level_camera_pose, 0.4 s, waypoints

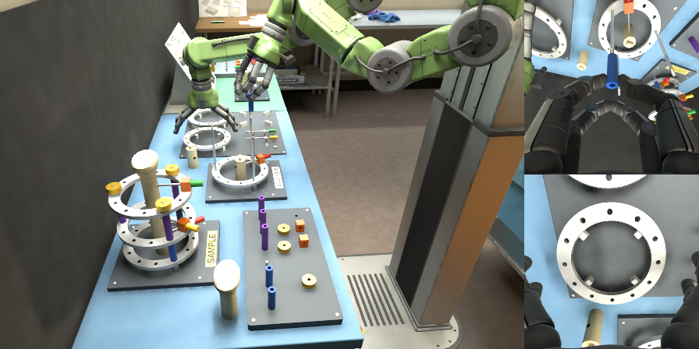R -183 525 1079, -1 100 8, 100 0 8, 126, tips 18 -95 132, 18 95 133, -18 94 134, -18 -96 133. L -44 335 912, -45 87 -21, 42 -1 -91, 8, tips 18 12 146, 18 -11 147, -18 -6 146, -18 4 146. Base. Camera 564, 0 54 84, 100 0 0
R454631520499600508600500508126t500500500i500500500m500500500r500500500 L489584478455587479542499409008t500500500i500500500m500500500r500500500 B500500500

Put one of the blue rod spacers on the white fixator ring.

Rt500501500m500501499 L489586478455587480541500409000t500486494i500520491m500518491r500481490
